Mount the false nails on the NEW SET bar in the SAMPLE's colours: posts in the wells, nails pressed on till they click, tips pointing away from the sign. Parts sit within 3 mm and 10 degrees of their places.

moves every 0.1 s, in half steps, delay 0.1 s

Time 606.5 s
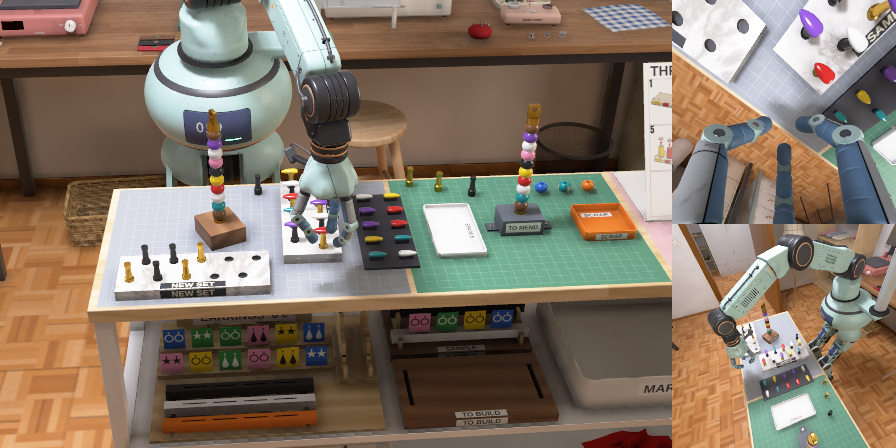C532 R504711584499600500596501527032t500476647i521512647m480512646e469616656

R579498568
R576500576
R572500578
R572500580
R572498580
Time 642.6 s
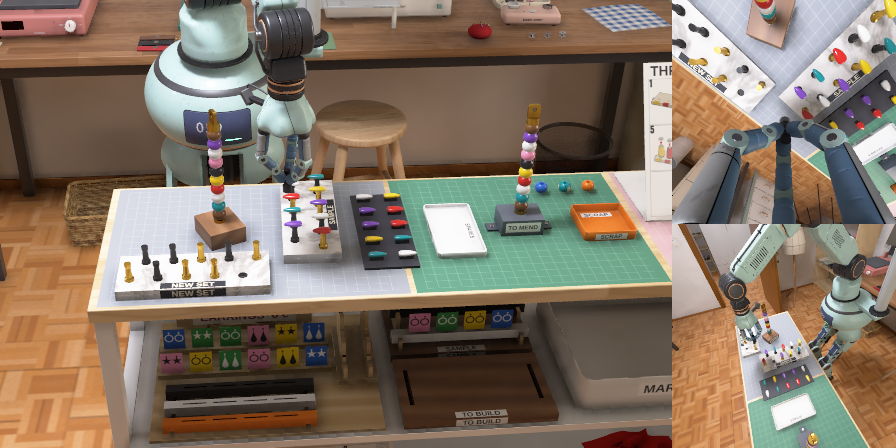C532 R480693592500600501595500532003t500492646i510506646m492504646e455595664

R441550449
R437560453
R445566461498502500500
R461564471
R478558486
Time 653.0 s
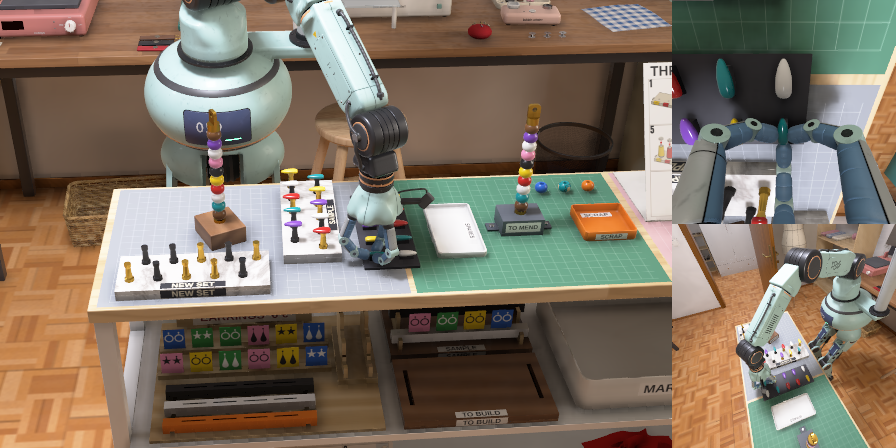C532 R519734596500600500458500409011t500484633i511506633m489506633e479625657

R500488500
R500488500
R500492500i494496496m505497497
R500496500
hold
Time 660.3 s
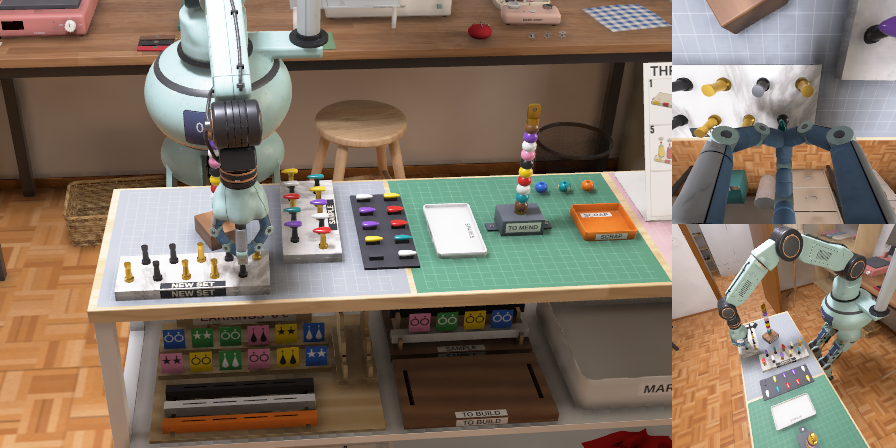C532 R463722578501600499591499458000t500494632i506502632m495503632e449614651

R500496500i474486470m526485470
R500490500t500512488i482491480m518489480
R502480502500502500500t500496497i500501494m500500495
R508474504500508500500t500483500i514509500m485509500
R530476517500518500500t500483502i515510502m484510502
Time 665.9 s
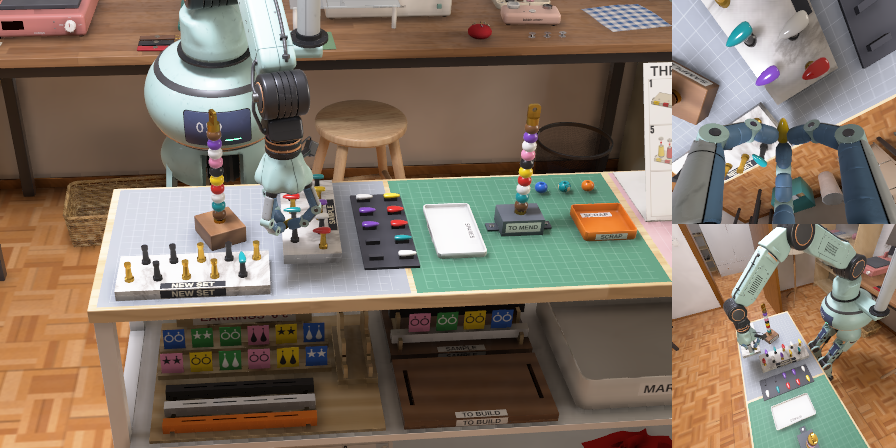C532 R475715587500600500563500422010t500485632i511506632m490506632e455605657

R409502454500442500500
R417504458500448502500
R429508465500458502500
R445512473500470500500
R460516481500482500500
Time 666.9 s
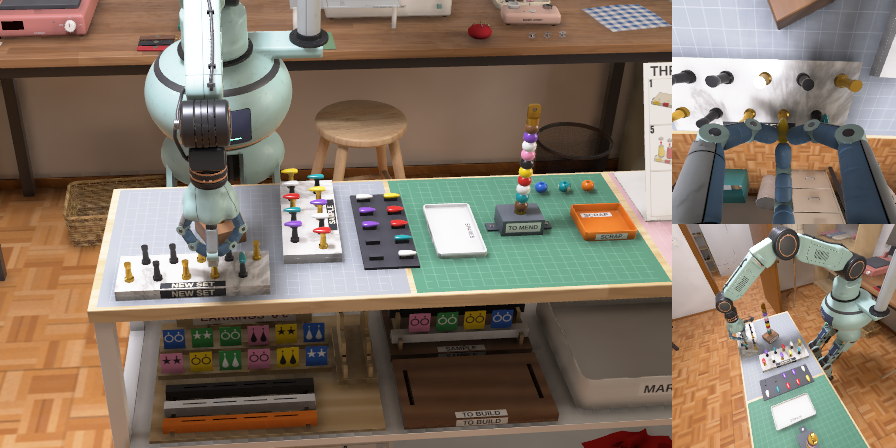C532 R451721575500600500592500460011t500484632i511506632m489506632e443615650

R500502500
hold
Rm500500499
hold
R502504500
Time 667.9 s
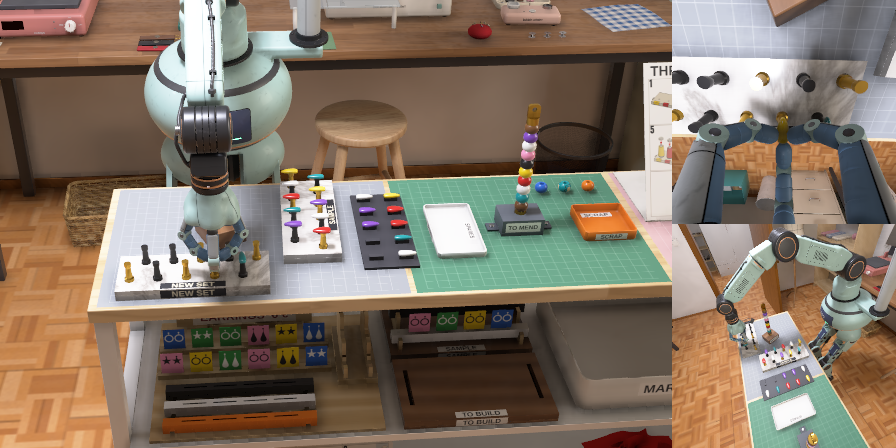C532 R452723575500600500592500460011t500485632i511506632m490506631e444616649

hold
R500504500t500501500i499499500
Rt500499500i501501500m499501500
Rt500496500i503502500m497502500
Rt500495500i504502500m496503500
R502500500
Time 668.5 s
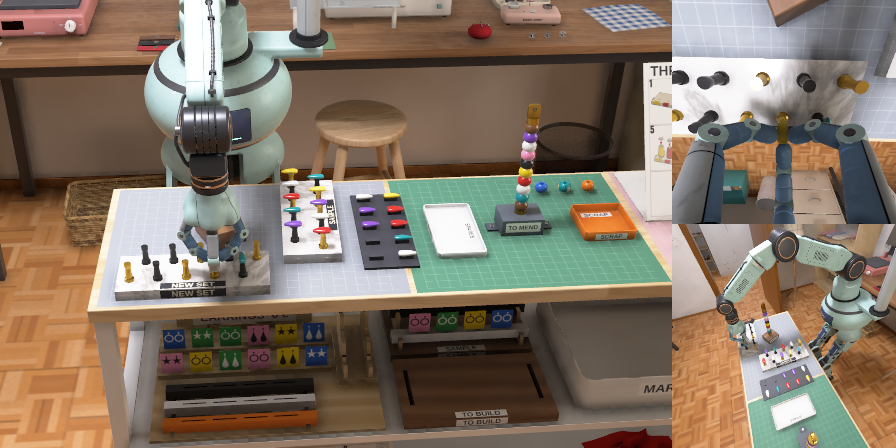C532 R452723575500600500592500460015t500482632i513507632m488507631e444617649

R500492500t500499500i503502500m497502500
R500486502m497501501
R498488506i502501500
R496494510m498501501
R496496506
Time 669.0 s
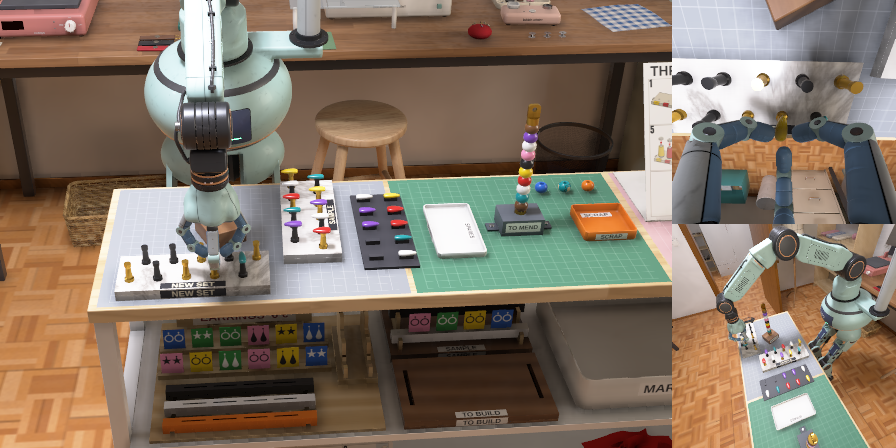C532 R452721576500600500592500460022t500480632i516509632m484509632e443614650

hold
hold
hold
R500500498500504500500t500505500i496498500m504498500
R500498496500508500500
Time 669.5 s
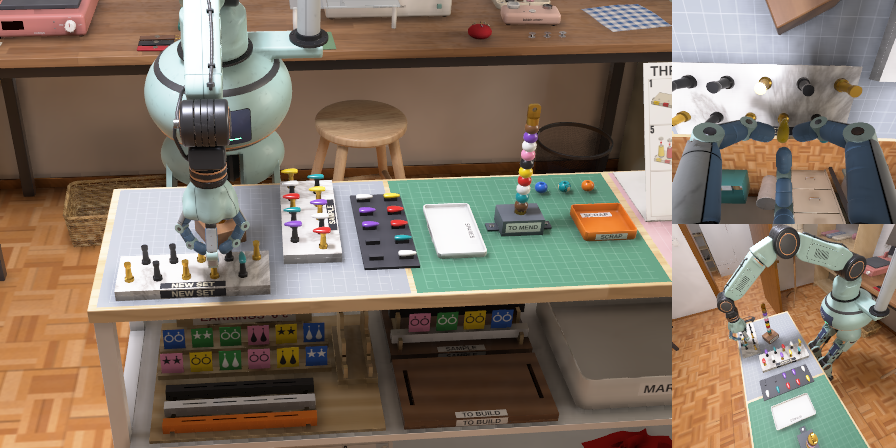C532 R451721577500600500591500459022t500481632i516509633m484509632e443614651

R500500498500510500500i496498500
R500500500500510500500t500504500i496498500m504498500
R500500500500508500500i496498500m504498500
R500498500500508500500t500504500i496498500m504498500
R500500500500510500500t500504500i496498500m504498500
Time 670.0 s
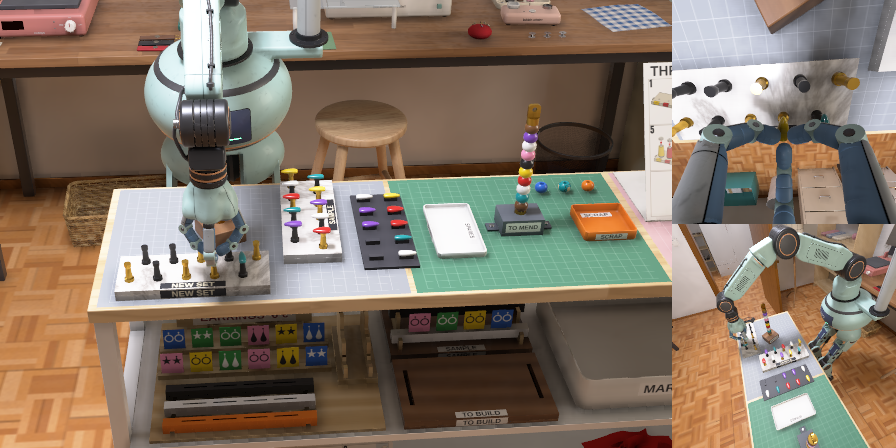C532 R451721576500600500587500451008t500488632i510506633m490506632e443614650

R500502500500510500500t500504500i496498500m504498500
R500506500t500504500i496497500m504497500
R500512500t500504500i496497500m504497500
R500516500t500504500m504497500
R500520500t500504497i493496495m506496495
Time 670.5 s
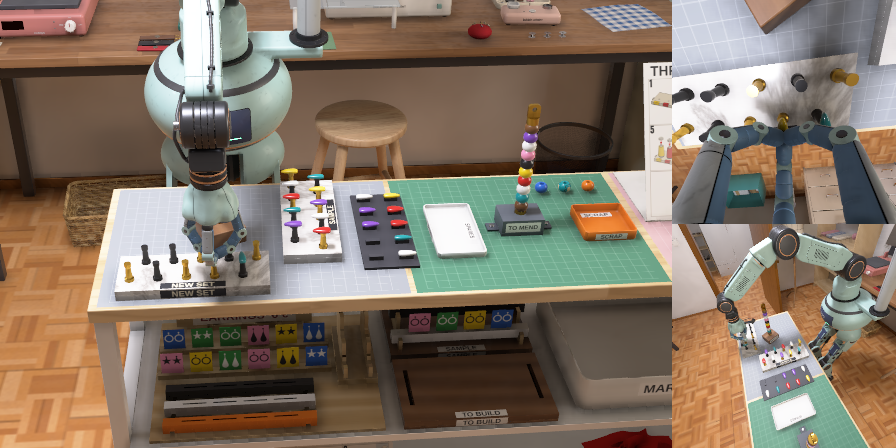C532 R451722576500600500585500447000t500492632i507503633m494504633e443615650

R500526500t500513491i483490484m516490485
R500532500500498500500t500519483i475486472m524485473
R500528500502486500500t500520484i474486472m525485473
R500524502502476500500t500519485
R500512502502484500500
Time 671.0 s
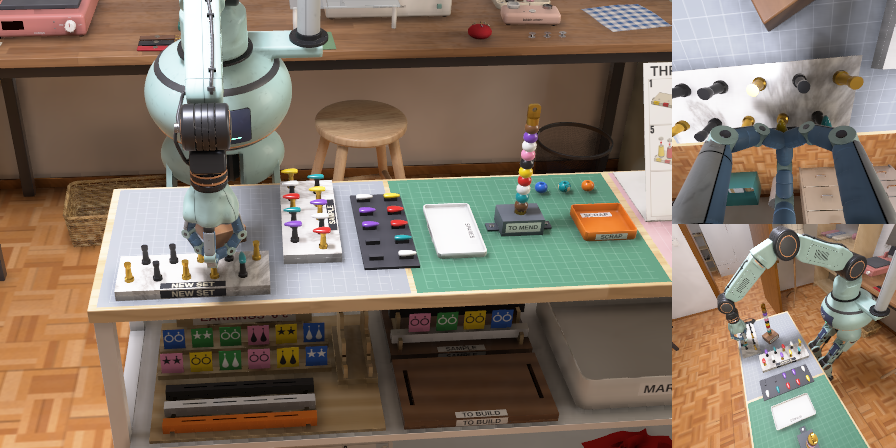C532 R451723576500600499589500455000t500494630i506503630m495504630e443615650

R498502502502494500500
R498500500
hold
Rt500519483m524485472
R500502500
R500500500
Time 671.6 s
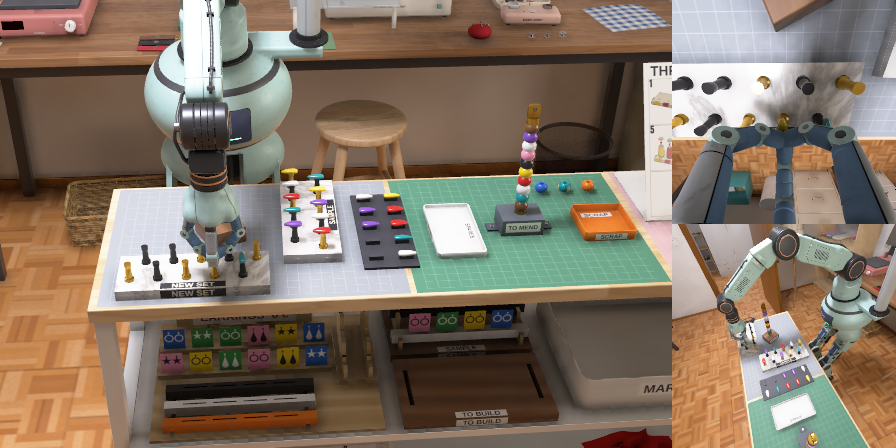C532 R451722576500600500590500457000t500494631i506503631m495503631e443615650

R500494500t500511490i482490482m516490482
R500488500t500495498i500501495m498500495
R502480500t500482502i514509501m485508501
R510476502500504500500t500482503i516510502m483509502
R530478509500512500500t500486503
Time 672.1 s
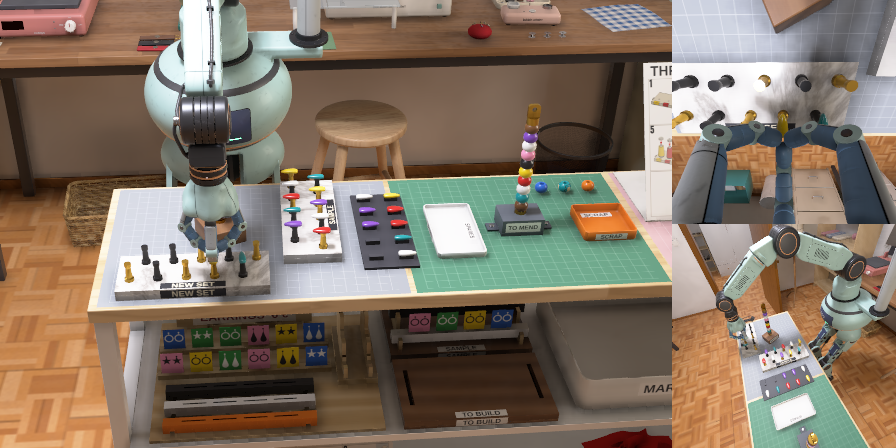C532 R452718576500600500590500456020t500480632i515509631m485508631e444613651

R552482515500522500500
R576488522500534500500
R591496528500544500500m499501500
R597500532500550500500
R599498532500554500500
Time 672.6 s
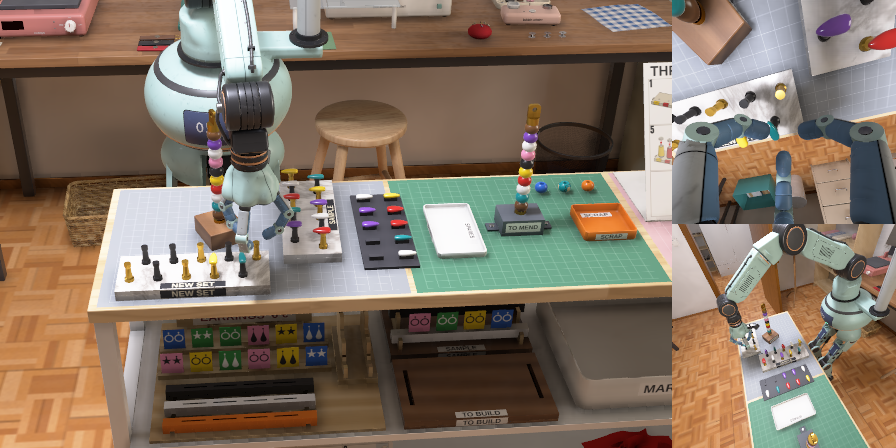C532 R473715583500600500570500428035t500475633i522513633m478512632e454609655

R595500538500558500500
R589500546500560500500
R585500556500562500500
R581500566500562498500
R575500572500560498500
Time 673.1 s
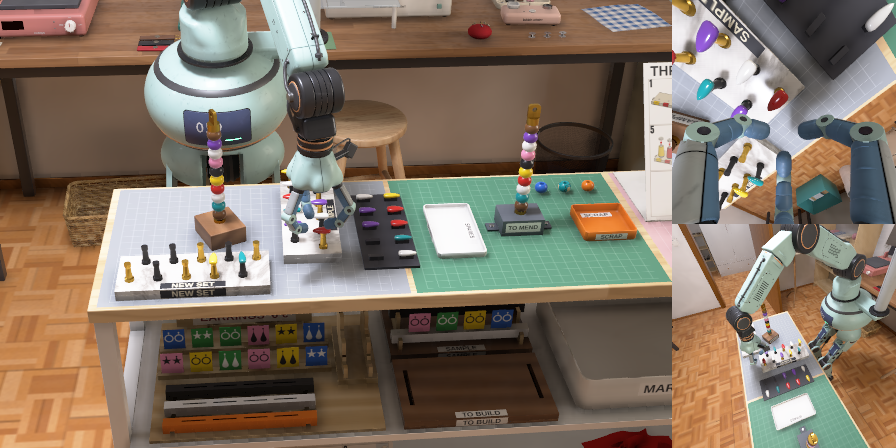C532 R497715597500600500520500402035t500475633i522513633m478513632e466604661

R568500577500558500500
R564506577500556500500
R561514573500552500500
R549528561500542500500
R537540547500532500500
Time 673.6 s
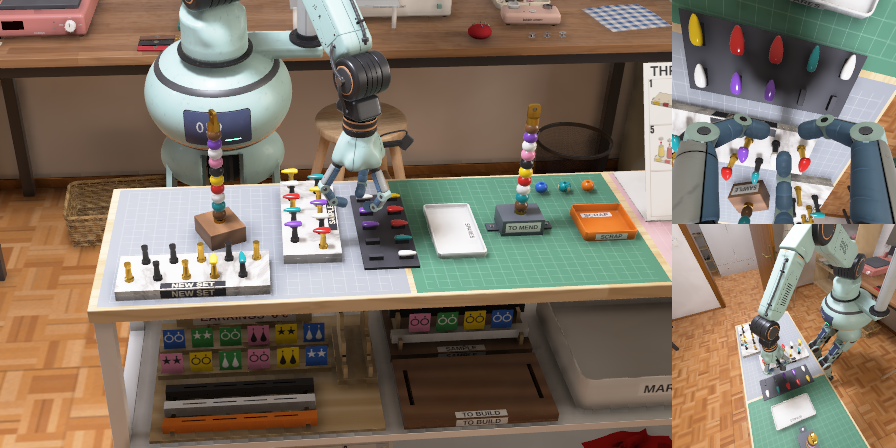C532 R514719617499600500471499404035t500475633i522513633m478513632e475600669

R523546528500524498500
R510544512500516498500
R502536504
R500524500500502500500
R500514500
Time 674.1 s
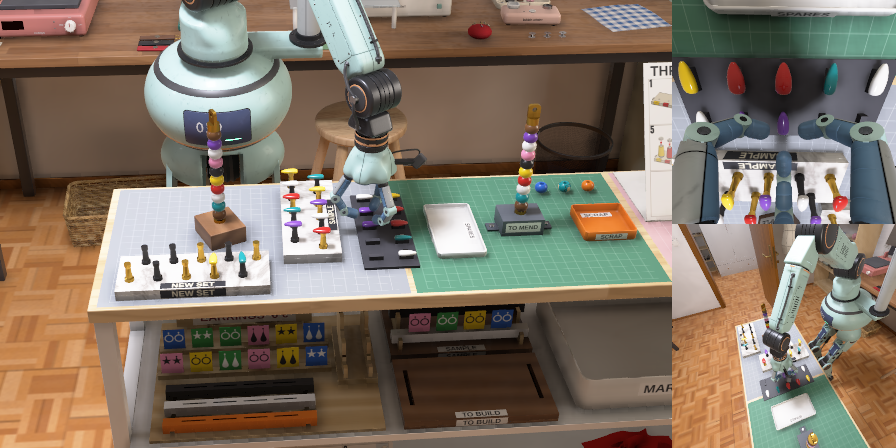C532 R518729621500600500459500409035t500475633i522513633m478513632e479605668

R500510500
hold
hold
hold
R498510500t500506500i496497500m504498500
R496518500
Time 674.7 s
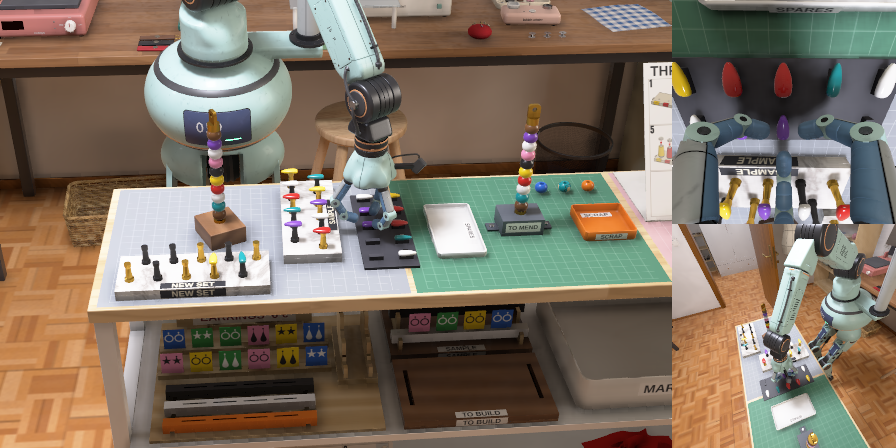C532 R518731621500600500459500409035t500475633i522513633m478513632e479606667

R496514500502500500500i496497500m504498500
R498506500t500503500i495498500m504498500
Rt500503500i495498500m504498500
Rt500503500i495498500m504498500
Rt500504500i495497500m504497500
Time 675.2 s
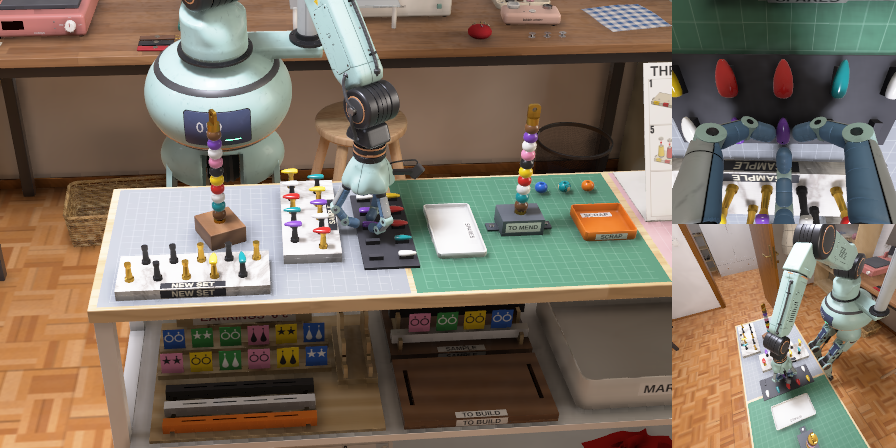C532 R517733621500600501459500409020t500482633i515509633m484509632e479608666

Rt500504500i496497500m504497500
Rt500504500i495497500m504497500
Rt500499500i500500499m504498500
R500496500t500501499i498498498m502499499
R500492500t500503497i495496495m504498496
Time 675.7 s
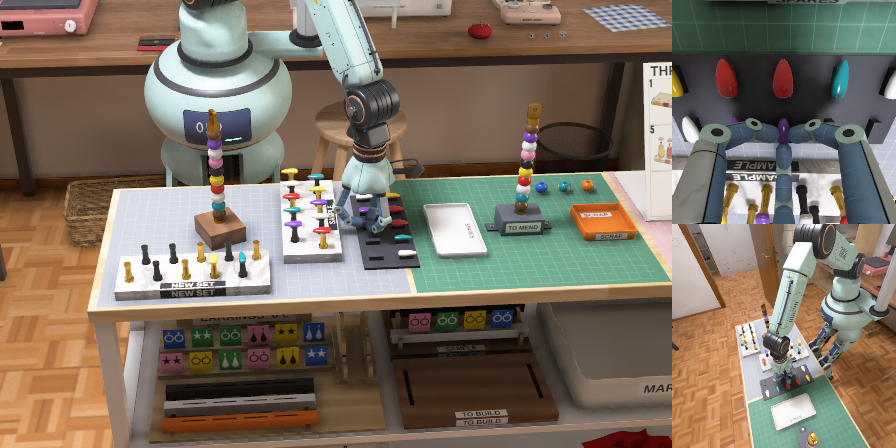C532 R517733621500600501459500409013t500484633i512507634m488507633e479607667

R500490500t500505497
R500490500i495496497m504498497
hold
hold
hold
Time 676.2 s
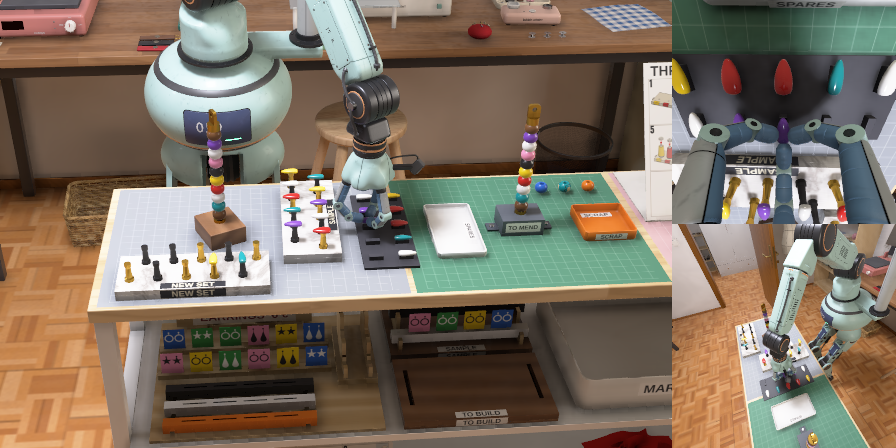C532 R517731621500600501459500409012t500485633i511507633m489506632e479606667

R500478498500496500500
R496456496500490500500i495497497m503498498
R484442484500482500500t500504498
R471440469500474500500i496497498m503498499
R453452451500466500500
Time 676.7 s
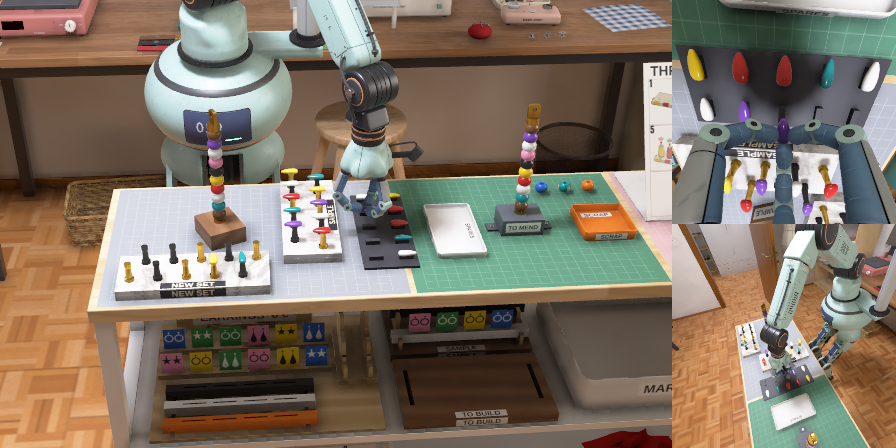C532 R515721618500600500469500405012t500485633i511507633m489506632e474600669

R439468435500458500500
R427484426502452500500i496497497m503498498
R424496422502446500500t500504497
R422502424500444500500i495496496
R415500428498442500500
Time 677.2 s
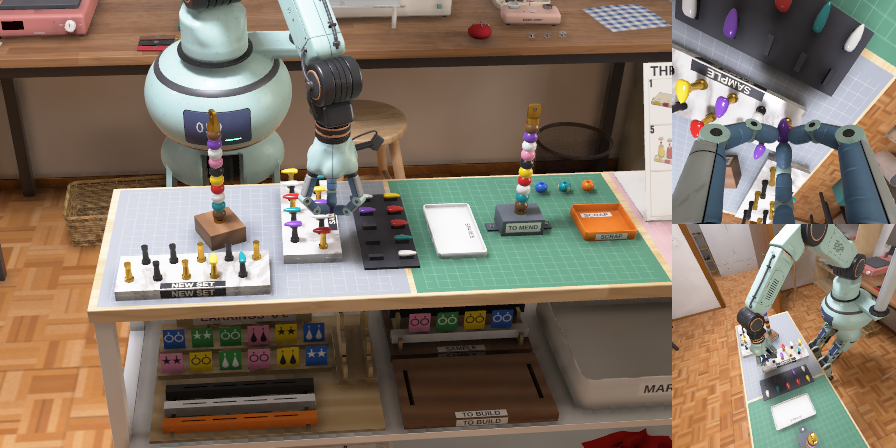C532 R496715599500600501512501401012t500485633i511507633m489506633e464603662

R411500436500442500500
R405500444500440500500
R403502452500442500500
R399500458500444500500
R397500464498446500500
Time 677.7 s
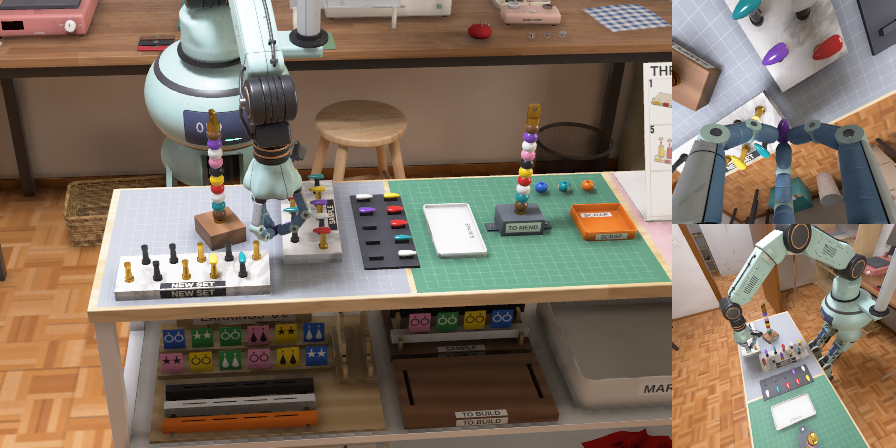C532 R471715584500600501562500422012t500485633i511507633m489506633e451608655

R395500470498448500500
R403502474500456500500
R412506476500464500500
R432512481500474500500
R450516487500482502500
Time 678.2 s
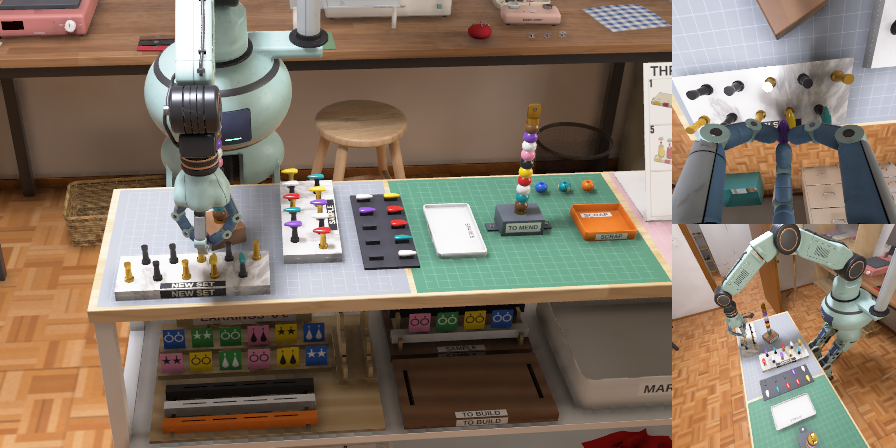C532 R444716576501600500589499454012t500485633i511507633m489506633e439612651

R474520493500490502500
R492522498
R500516498
R500510500
R500506500498500500500
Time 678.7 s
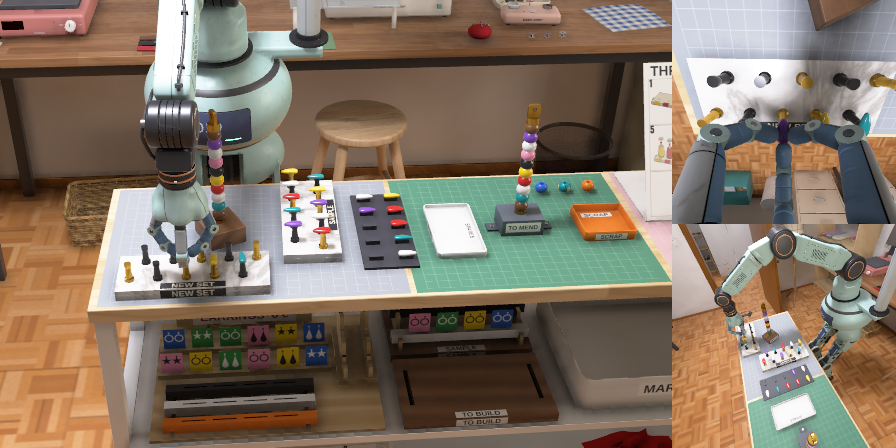C532 R439720574500600501591500459012t500485633i511507633m489506633e437616649

hold
hold
hold
R500506502
R500510502
R500510502
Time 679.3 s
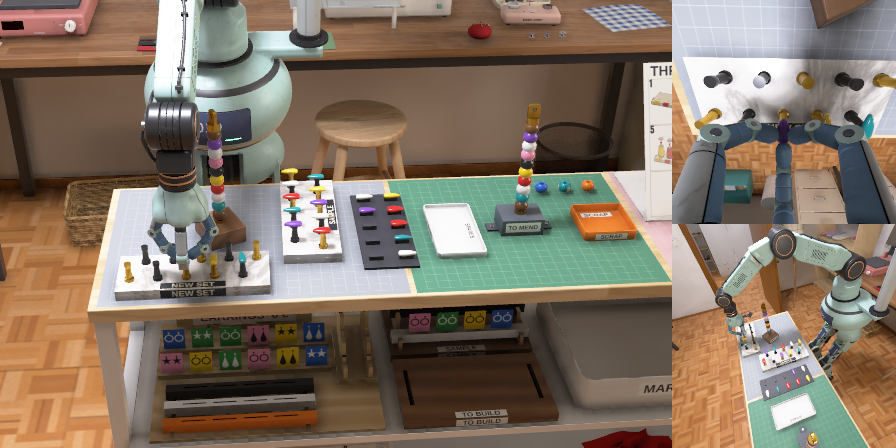C532 R439722574500600500591500460012t500485633i511507633m489506633e437616649

R502508500
hold
R500502500t500505497i496496497
hold
hold
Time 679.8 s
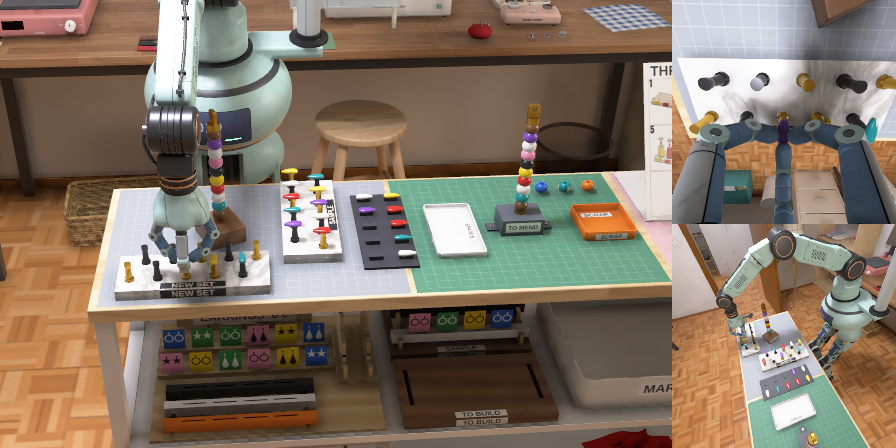C532 R440723574500600500591500460011t500485633i511507633m489506632e437616649

R500504500t500503498i497497498
Rt500501499i499499499m501500499
Rt500499500i501500500m499501500
Rt500497500i503502500m497502500
Rt500494500i505503500m495503500
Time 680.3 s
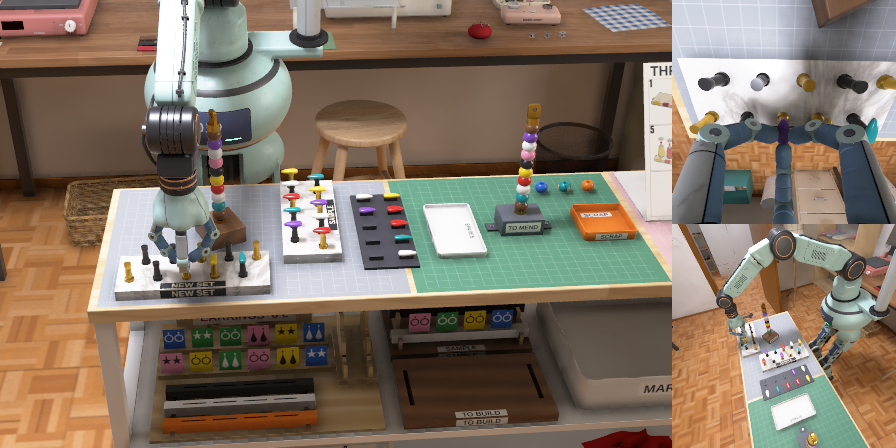C532 R439723574500600500591500460013t500484632i512507633m488506632e437616649

Rt500494500i507504500m494504501
R500494500t500497500i504502500
R500488500
R498488504t500501500
R496492508
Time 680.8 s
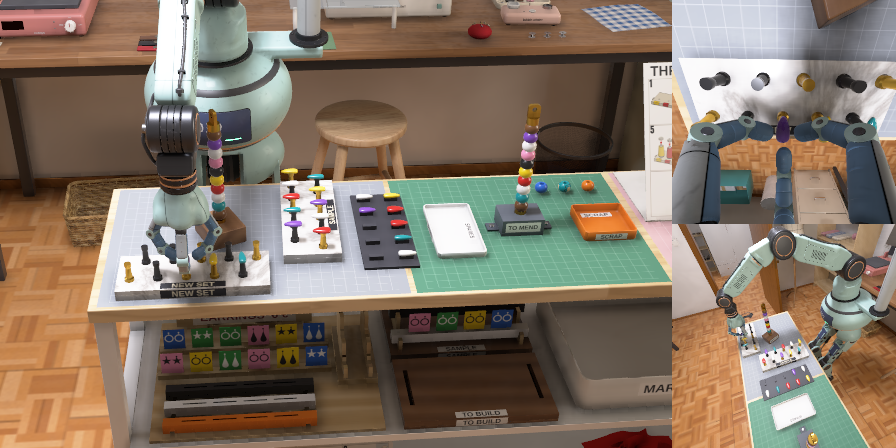C532 R439722574500600500591500460026t500479632i518511633m482510633e437615649

hold
R500498502
hold
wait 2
R500498500t500505500i496497500m505497500
hold
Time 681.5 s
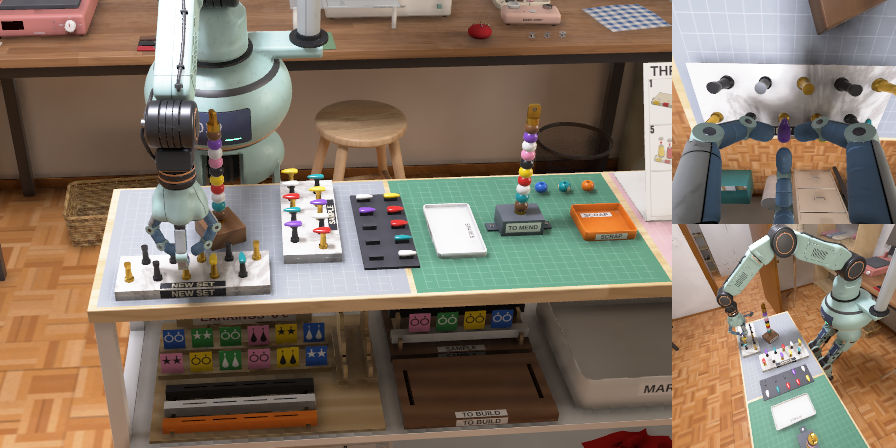C532 R439721575500600500591500460025t500480632i518511633m482510633e437614650

R500498502500502500500i496497500
Rt500504500i495497500m505497500
R500500500500502500500t500504500i495497500m505497500
Rt500504500i495497500m505497500
R500500500500502500500t500504500i495497499m505497499
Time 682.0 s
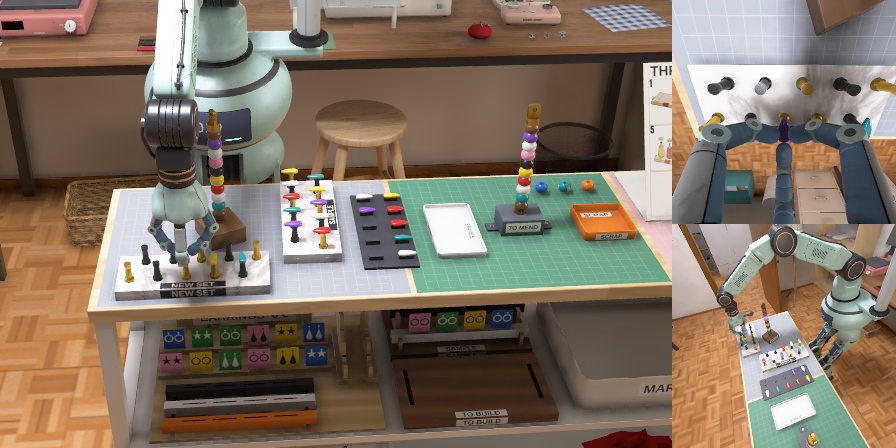C532 R439721576500600500591500458009t500487632i511506633m490506633e437614650

Rt500504500i495497499m505497499
R500500500500502500500t500505500i495497500m505497500
R500502500t500505500
R500508500t500505499
R500512500t500503497i495498496m505497496
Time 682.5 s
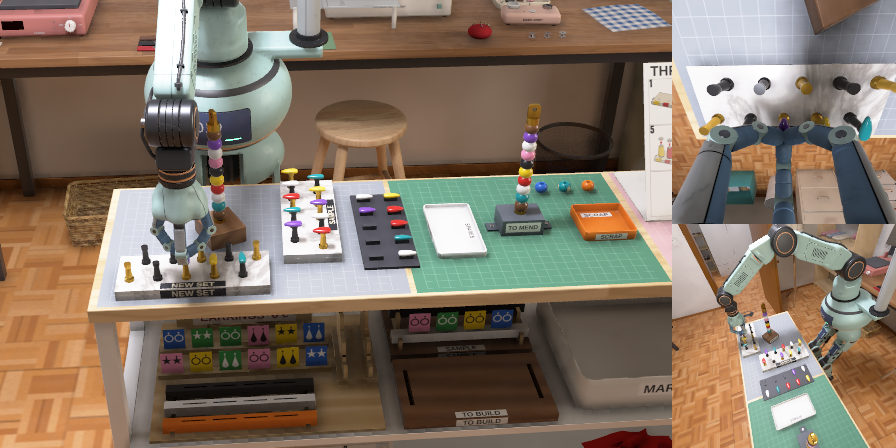C532 R439721576500600500590500457000t500492634i507504634m494503634e437614650

R500516500t500503497i494497496m506497496
R500522500t500503498
R500526502502502500500
R500530502m505498498
R500530502502498500500t500502499i495498498
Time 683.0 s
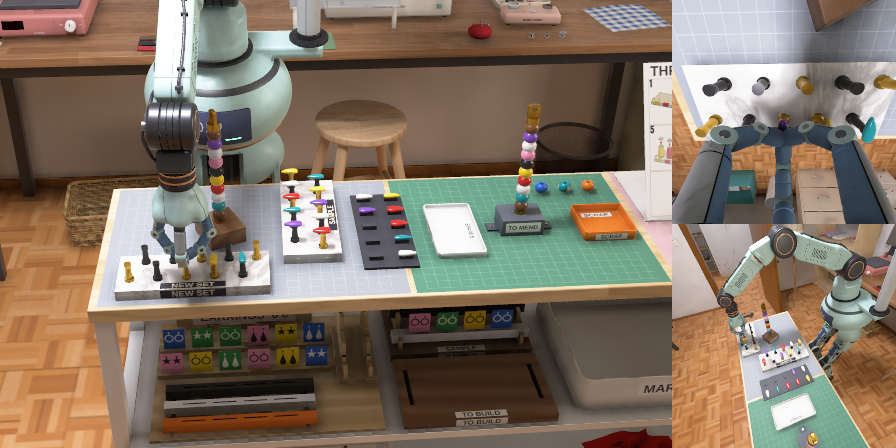C532 R439722575500600499590500456000t500493632i507503632m494503632e437615649

R500526502502494500500t500506497i490496495m509496495
R500514502t500514491i480490484m519490484
R500502502t500521484i473486472m527486472
R500500502t500521483i473485470m528485470
hold
